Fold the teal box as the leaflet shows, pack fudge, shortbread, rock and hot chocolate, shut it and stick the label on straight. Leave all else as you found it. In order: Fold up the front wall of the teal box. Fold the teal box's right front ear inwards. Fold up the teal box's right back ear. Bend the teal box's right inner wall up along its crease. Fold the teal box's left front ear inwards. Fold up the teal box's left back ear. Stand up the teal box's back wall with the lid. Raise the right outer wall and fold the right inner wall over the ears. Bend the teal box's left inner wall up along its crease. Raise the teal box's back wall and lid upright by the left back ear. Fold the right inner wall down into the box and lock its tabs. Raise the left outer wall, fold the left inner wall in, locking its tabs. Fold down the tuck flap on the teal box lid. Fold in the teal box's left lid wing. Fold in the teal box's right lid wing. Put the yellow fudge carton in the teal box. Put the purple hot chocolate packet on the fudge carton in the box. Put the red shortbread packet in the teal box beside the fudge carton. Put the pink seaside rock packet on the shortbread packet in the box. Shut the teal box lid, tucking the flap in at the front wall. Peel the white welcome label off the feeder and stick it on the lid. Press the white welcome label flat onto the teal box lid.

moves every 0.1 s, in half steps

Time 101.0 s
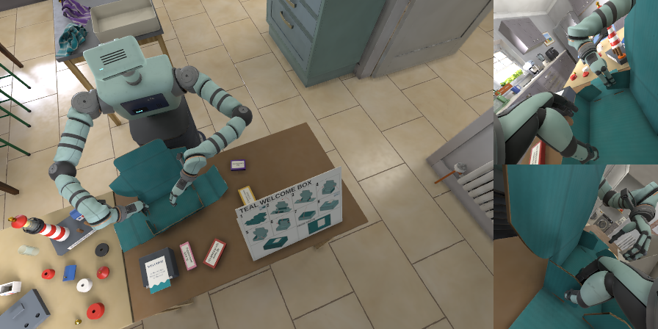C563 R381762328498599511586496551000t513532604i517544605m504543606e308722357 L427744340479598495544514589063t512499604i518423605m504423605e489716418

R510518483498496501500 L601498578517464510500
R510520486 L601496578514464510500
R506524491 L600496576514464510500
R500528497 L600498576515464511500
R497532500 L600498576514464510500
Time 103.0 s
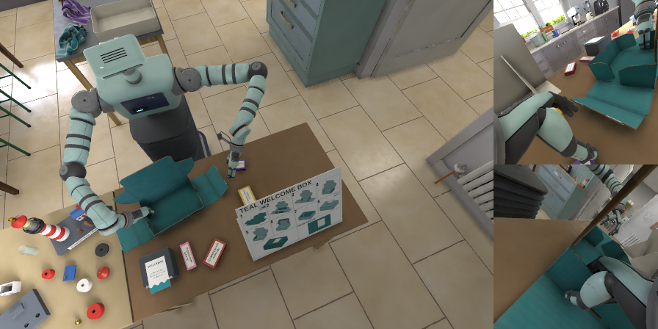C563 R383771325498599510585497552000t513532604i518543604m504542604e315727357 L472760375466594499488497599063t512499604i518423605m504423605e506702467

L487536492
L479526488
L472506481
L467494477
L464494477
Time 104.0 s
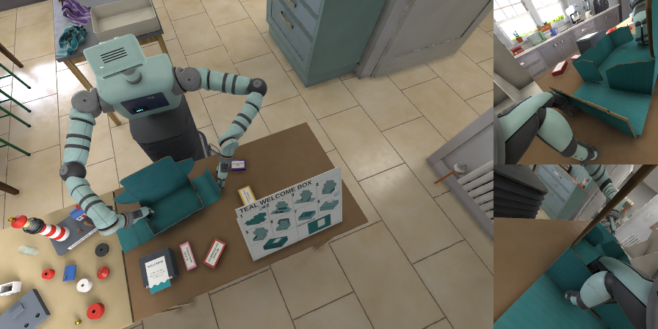C563 R383771325498599510585497552000t513532604i518543604m504542604e315727357 L459770367466594498488497599063t512499604i517423605m504423605e506714455

L493494493495512493500
L495480493488522486500
L497470492480532482500i502499500
L495466489476540480500i503498501
L491466484471544479500
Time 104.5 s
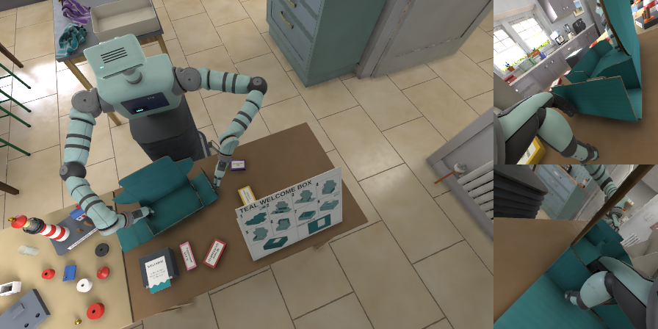C563 R383771325498599510585497552000t513532604i518543603m504542604e315727357 L459764365478597490515513598062t512499604i516426606m504423605e506712455

L488466479465546481500i503496500
L483470475464546484500i504494499
L479476473462544488500i503493499
L475480468461544493500i503493499
L473486468463540497500
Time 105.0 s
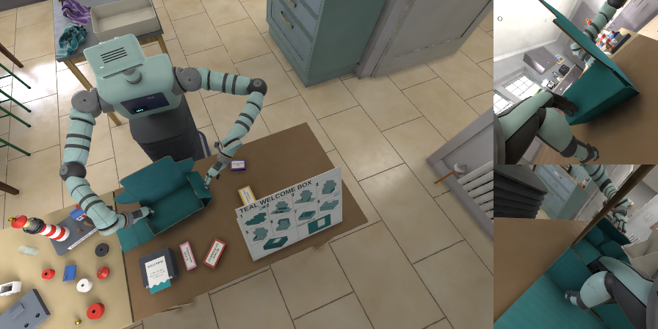C563 R383771325498600510585497552000t513532604i518543603m504542604e315727357 L454757358479591464554541573064t512499604i519422605m504423605e506714455

L468492469465534503500i502495499
L466496473468526510500i501497500
L463500479472518515500
L465498481480512517500i500500501
L466494480486510515500i500501500
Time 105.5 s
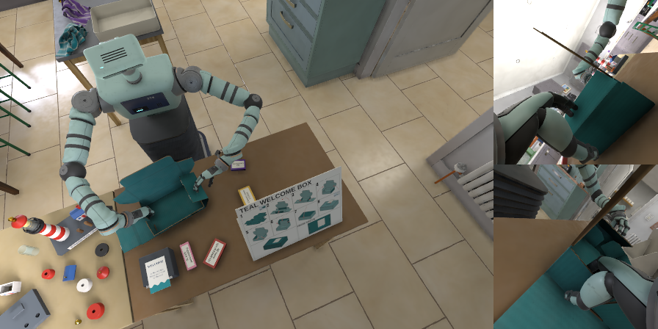C563 R383771325498599510585497552000t513532604i518543603m504542604e315727357 L445755352461577449560563549065t512499604i519419606m504423605e501736452

L464492477491510511500i499502500
L464494474495510506500
L464498474500510497500i499501500
L466502475508510487500i500501500
L473504480513508481500i500501500
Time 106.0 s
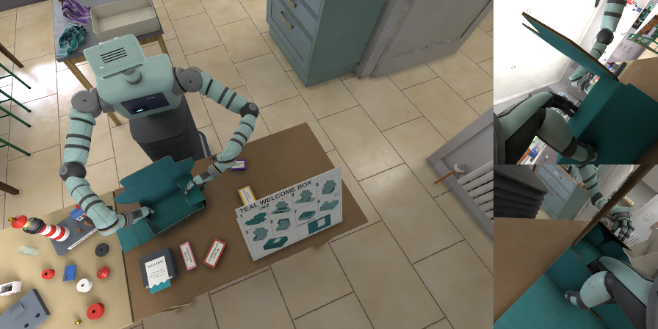C563 R383771325498600510585497552000t513532604i518543603m504542604e315727357 L436754346458578453566562544065t512501604i518422605m504423605e496740443

L484506487515506480500
L490506492511504485500t501497501i500501500
L494504495506502491500
Lt501496501
hold
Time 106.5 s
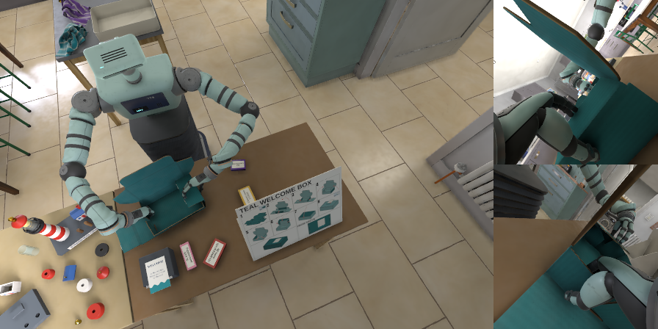C563 R383771325498600510585497552000t513532604i518543603m504542604e315727357 L435755345465584459572552546065t513501605i517423605m504423605e497732437

Lt500495500
R496518501t502520492i499490496m500493498 L497504495502500496500t500499500i501505500m500505500
R496498501t504531483i498483491m500489495 L495508493508502487500t500501500
R494490502t506536478i497479488m501487493 L495510493515502480500i500505500m500505500e498458472
R497492502t506536478m501486492 L496510498516500474500i500506500m500505500e496450471
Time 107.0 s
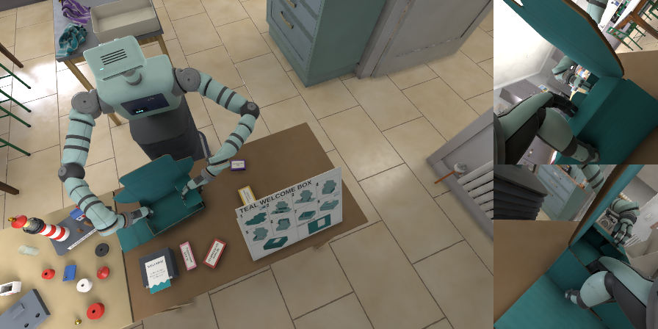C563 R383770325497599510585497552000t513533604i518543604m504542605e314726357 L434756344472589465577543548065t513502604i518423605m504424605e497727434

R497494502i498478487 L498514501516500471500m500505500e493456469
R500498503 L501520502518500470500
L504528502523500469500i500508501m500505501
L505536504524500468500i500509501
L508542504521498468500i501510501m501506501
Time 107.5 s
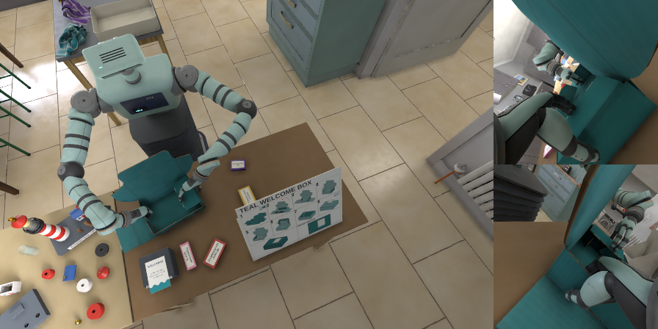C563 R382769325498599510585497552000t512533604i517542604m503541605e314726357 L433756344496598478584515552072t513502604i516416604m502417604e494716426

L511550505519498472500t500492501i501511502m502505501
R503502498 L502502496500500500500t501475500i501523502m502513502
L502502496501500502500t502460494i501534500m502520501
R500498500 Lt503462490i500535497m501519499
L502508503504500492500t502463488i500533495m501516498
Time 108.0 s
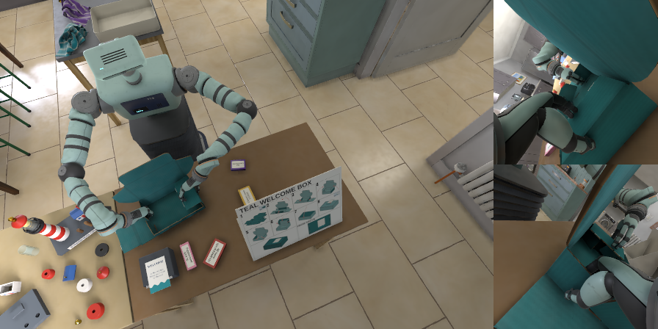C563 R383770325497599511585497552000t513533604i517542604m503541605e314726357 L434755344497598479584514553051t514489605i516423605m503426605e494714425

Lt503459484i500538492m501520497
Lt503459483i501538491m501519497
hold
hold
hold
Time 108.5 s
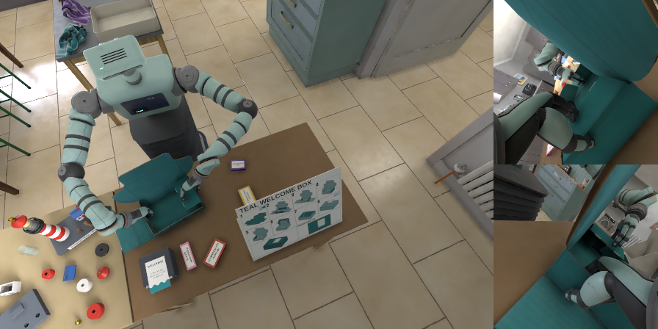C563 R383770325497599510585497552000t512533604i517542604m503541605e314726357 L434755344496597477584516552040t515487605i516430605m503438603e495714426

hold
Rt505536477
L497514502504500495500t502461485i501530493m500509499
L500512503499500506500t500477495i501519498m500501501
L501512504495500513500t498499500i501501501m500489502
L502510503492500516500t498511500i502490501m500484502
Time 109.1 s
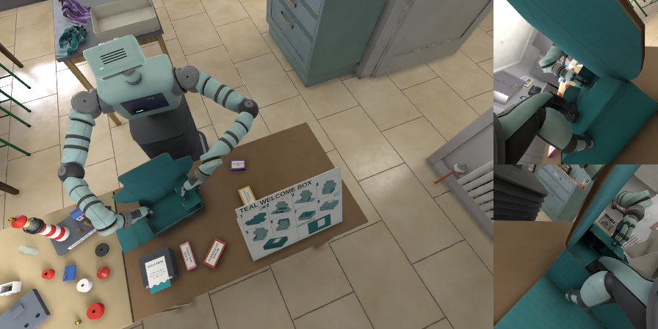C563 R382770325497599511585497552000t512533604i517542604m503541605e314726357 L434755344489596473582524552039t514487605i516433605m503437604e496717429

L502508503489502520500t498513499i502489500m500483501
L502504503488502521500t498513499i502489499m500492500
R500502503 L503500505486500522500t500505499i501493499m500498500
R501508502 L503498508486500525500t500501500
R502514499500498500500 L503498505488500521500
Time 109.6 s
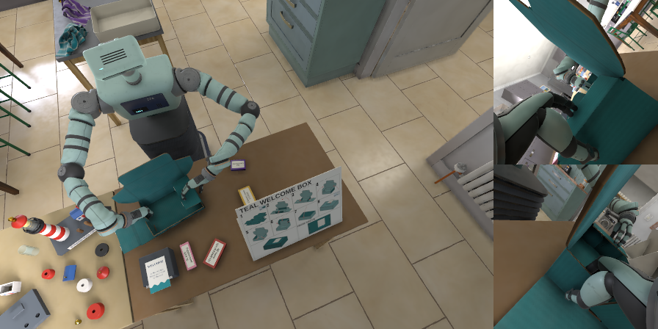C563 R383770325497599510585497552000t512533604i517542604m503542605e314726357 L434755344469587462575547547066t513500604i518419605m503422605e497728436

R503518498 Lt500499500i500501500
R502518499 L500500500498498504500i500503500
R500518497
R500518497 Li500503500
hold
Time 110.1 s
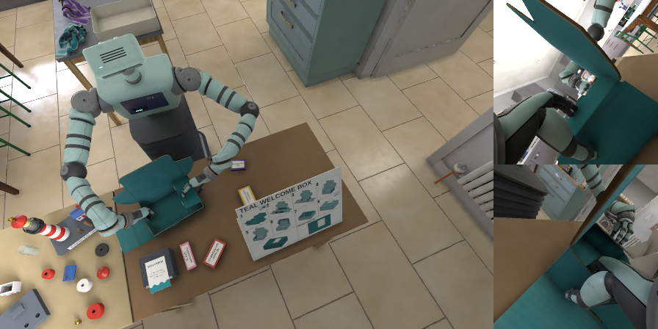C563 R383771325498599510585496553000t512533604i517542604m503542605e316727358 L434755345465584459572552546064t513499604i518421605m503422605e497732437

Li499502501
Li499502501
Lt500498500i500504500m500502500
L498504497504500492500t500494500i500505500m500505500
L491508494510500483500
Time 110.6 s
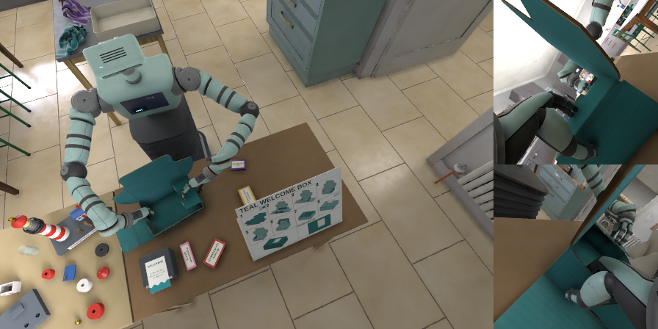C563 R383771325498599510585497553000t512533604i517542604m503541605e317727357 L434756344468586461574548547059t513495604i518423605m503424605e497731436

L491510494515500477500t500495500i500506500m500505500
L497510495517500476500t500500501i500506500m500505500e495448469
L498512497518500473500i500505500e491452467
L498516497519500472500t501492500m500502500e487462465
L500520497515498480500t501491499i500505500m500502500
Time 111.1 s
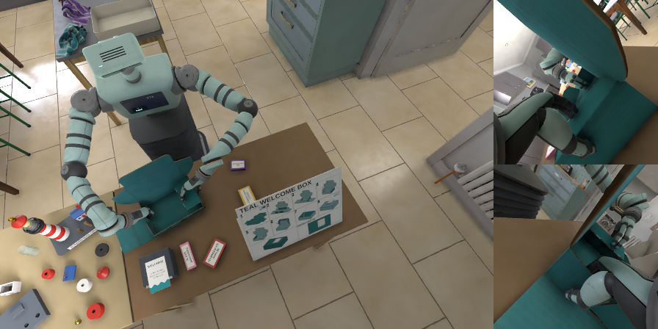C563 R383771325498599510585497553000t512533604i517542604m503542605e317726358 L433757344487595473582526552054t513493605i517426605m503427605e496718428

Lt501491499i500507501m501503500
Lt500491499i500509501m501506500
Lt500490499i500511500m501507500
Li500512500
R499514498502504496500 L502512499494502512500t501493499i501510500m501506500
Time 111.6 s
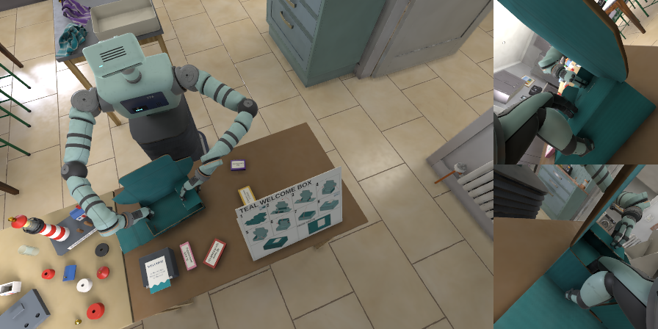C563 R383771325498599510585496553000t512533604i517542604m503542605e317727358 L434757344488596473582525552051t513489605i517425605m503426605e495717428

R499510498503508493500 L506502501481502533500t500499500i501506501m501504501
R497510500501512492500 L508498497484500529500t500504500i501503500m501502500
R497510500501514492500 L504498492491502511500t500505500i500499500m500498500
R497510500500518490500 L502498486497506502500t500506500i500498500m500498500
R496510501500522490500 L505498482500510500500
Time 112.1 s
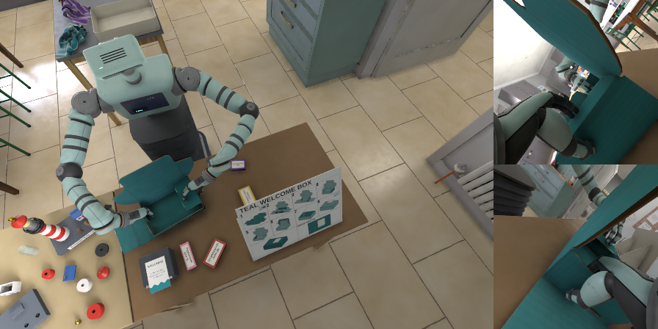C563 R383771324508599510591488541000t511533604i517542604m503543606e310729359 L435757342472589465578543546055t513495604i518427605m504427605e496727433

R498510501502522489500 L507498478500512500500
R500510503502522489500 L507500478500512500500t500499500
R498512501500522490500t508535477m502484490 L506500484500510500500i499500500
R498512501500518490500 L504500488500506500500
R498510501501512494500 Lt499498500
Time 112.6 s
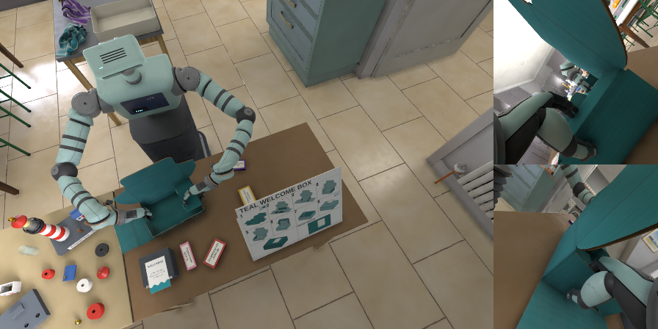C563 R383771324518598508595480525000t510534603i517542604m503545606e301733362 L436757338468589468582543539057t513496604i518426605m504427605e493729428

R500510503 Li500501500
Rt509534479m501482489 Lt499497500
hold
Lt499498500m500501500
R499508498500498500500 L498502501501494494500t499494500i500504500m500502500
R499504496500496500500 L500504503505486489500t500491500i500506500
